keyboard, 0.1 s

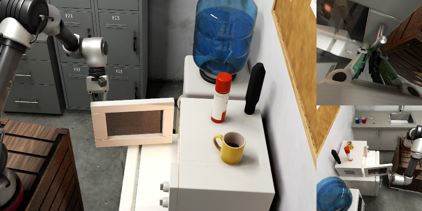R -204 1092 1120, 5 82 -57, -99 -1 -10, 10. Camera 1936, 1 68 73, 100 -2 0

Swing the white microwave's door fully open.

> d4 w18 e3 x10
